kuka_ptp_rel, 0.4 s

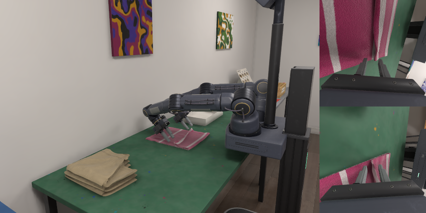R joints -15 99 -67 26 -130 -114 87, 519 -114 844, -71 0 -71, -71 0 71, 33. L joints 12 91 43 34 126 -113 -68, 511 154 844, -71 0 -71, -71 0 71, 33. Torso joints 585. Base. Camera -261 1393 1416, 55 -80 -24, -83 -56 -2

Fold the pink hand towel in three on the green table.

R: PTP_REL {A1 -3.03, A2 -3.59, A3 -0.83, A4 4.42, A5 -0.06, A6 4.90, A7 -1.72}
R: GRIP(36.0)
L: PTP_REL {A1 -0.01, A2 -4.09, A3 0.87, A4 3.16, A5 -1.14, A6 4.26, A7 1.07}
L: GRIP(35.5)
